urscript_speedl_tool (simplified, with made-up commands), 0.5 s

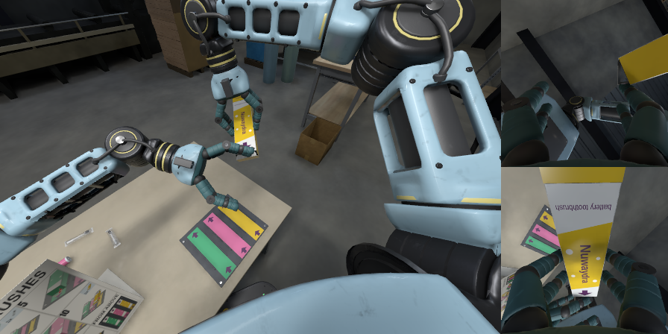R -17 267 363, 27 95 -15, 96 -26 4, 46, tips 19 -31 131, 19 31 131, -19 31 131, -19 -31 131. L -23 289 209, 96 25 -14, 27 -58 77, 98, tips 19 56 131, 19 -58 131, -19 -59 131, -19 59 131. Base. Head -20 50. Camera 1566, 0 77 64, 100 0 0

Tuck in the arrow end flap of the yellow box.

right: speedl(in_tool([0.000, 0.000, 0.000, 0.00, 0.00, 0.00]), a=5)
right: rq_move(184)
right: set_thumb([0.000, 0.000, 0.000])
right: set_index([0.000, 0.000, 0.000])
right: set_middle([0.000, 0.000, 0.000])
right: set_ring([0.000, 0.000, 0.000])
left: speedl(in_tool([0.041, -0.007, 0.000, 0.01, 0.00, 0.69]), a=5)
left: rq_move(18)
left: set_thumb([0.000, 0.004, -0.001])
left: set_index([0.000, 0.000, 0.000])
left: set_middle([0.000, 0.000, 0.000])
left: set_ring([0.000, 0.000, 0.000])
set_base([0.000, 0.000, 0.000])
set_head([0.00, 0.00])
